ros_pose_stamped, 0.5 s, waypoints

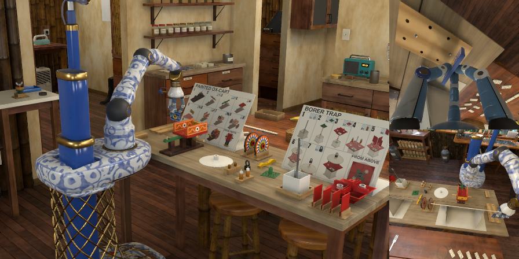R 599 212 91, -1 0 -100, 100 1 -1, 6, tips 0 -15 147, 7 5 145, -8 5 145. Base. Camera -1136 -1700 751, 67 68 -28, 71 -70 1
pose: {position: {x: 0.5986, y: 0.2116, z: 0.0914}, orientation: {x: -0.703, y: -0.712, z: 0.004, w: 0.001}}
gripper: {position: 0.0059}
thumb: {thumb_x: 0.0000, thumb_y: -0.0146, thumb_z: 0.1469}
index: {index_x: 0.0070, index_y: 0.0051, index_z: 0.1453}
middle: {middle_x: -0.0081, middle_y: 0.0052, middle_z: 0.1449}
base: {forward: 0.0000, left: 0.0000, turn_left: 0.000}

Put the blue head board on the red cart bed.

pose: {position: {x: 0.4973, y: 0.2068, z: 0.1751}, orientation: {x: -0.660, y: -0.752, z: 0.007, w: 0.003}}
gripper: {position: 0.0000}
thumb: {thumb_x: 0.0000, thumb_y: -0.0082, thumb_z: 0.1442}
index: {index_x: 0.0030, index_y: 0.0011, index_z: 0.1423}
middle: {middle_x: -0.0041, middle_y: 0.0022, middle_z: 0.1429}
base: {forward: 0.0000, left: 0.0001, turn_left: 0.000}
